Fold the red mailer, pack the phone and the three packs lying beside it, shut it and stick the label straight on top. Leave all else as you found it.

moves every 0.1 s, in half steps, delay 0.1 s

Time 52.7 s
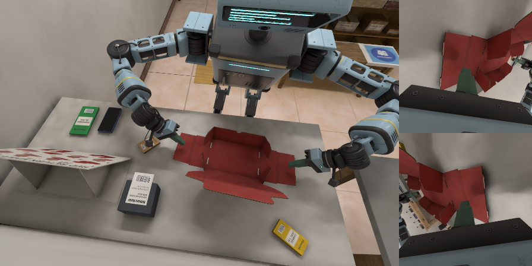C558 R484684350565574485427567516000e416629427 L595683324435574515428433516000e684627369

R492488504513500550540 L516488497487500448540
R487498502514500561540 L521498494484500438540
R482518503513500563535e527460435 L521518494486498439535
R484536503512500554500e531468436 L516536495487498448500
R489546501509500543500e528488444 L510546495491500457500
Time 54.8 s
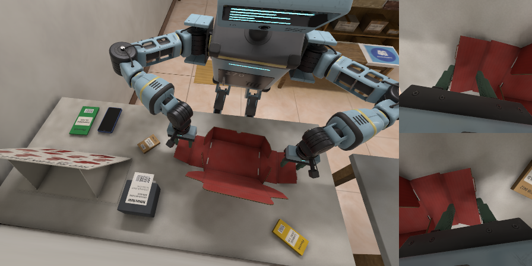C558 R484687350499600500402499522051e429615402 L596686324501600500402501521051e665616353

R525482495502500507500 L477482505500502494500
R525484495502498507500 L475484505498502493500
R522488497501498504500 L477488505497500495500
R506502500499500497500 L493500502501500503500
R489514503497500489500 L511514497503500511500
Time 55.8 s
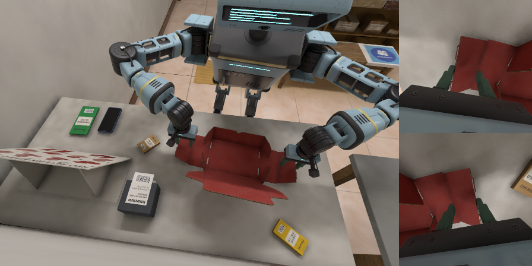C558 R484686350503600500402503522049e428616404 L596685324497600501402497521050e667616354

R470496507493500464500 L529496495508500534500
R480498504495500477500 L518498495505500523500
L507500498
hold
R500500500500500500500
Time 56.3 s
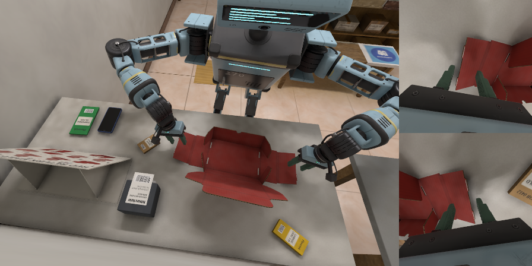C558 R478685352525597494406525521049e420621417 L601684323475597506406474521050e678621363

R499502502499500496500 L500504500501500503500
R500520500496500480500e491514520 L497520501505500518500
R501534498493500464488e484528537 L496534501507500536488
R516518497491500457500 L482518503509500543500e524524524
R532488493491500457472 L468488507509500543473
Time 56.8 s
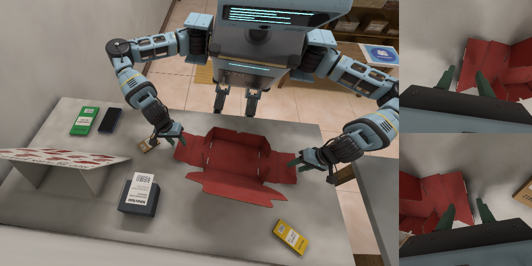C558 R478689351538592492410539520044e418623421 L601688323462592509410461520043e681624365

R535466490489500461500 L464466507508500540500
R529466495492500466476 L470466509508500534476
R511478497494500479500 L487480502505500523500
R496500501 L504500499
L509506499
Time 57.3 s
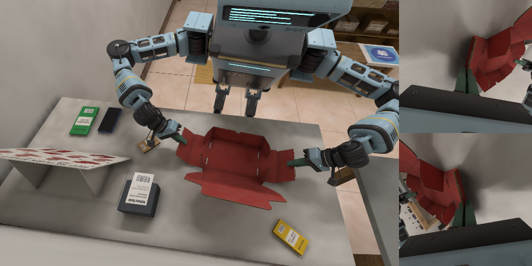C558 R485683350565575486427566516002e417628426 L594683324435575514427433516002e684628369

R494504500
hold
hold
R507468498503500522500 L493468502495500477500
R523436495510500541500 L477438505491500457500
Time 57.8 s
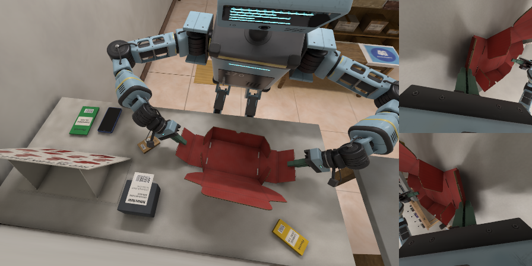C558 R485684350566574486428568516002e417629427 L594683324433573515429432516002e684628369

R540424492511500550500 L460428508489502450500e448434446
R556438489511500550500 L446438512489500450500e424430436
R566450485511498550500 L436448515489500448500e404426432
R569460486511498550500 L432460516489500448500e385426434
R574470486513500552500 L427470517489500448500e364428440
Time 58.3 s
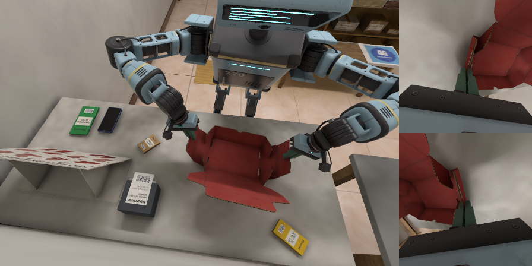C558 R496668347529595494407530521002e427612407 L583667327471596506407471520002e669612356

R567480486511500545500 L434480515489500455500
R520494496501498511500 L480496504495500488500
R466508508491498474500e439526552 L532510491504500527500
R441518513489500457500e402548590 L559520487511500545500
R441524513489500455500 L561526488510500547500
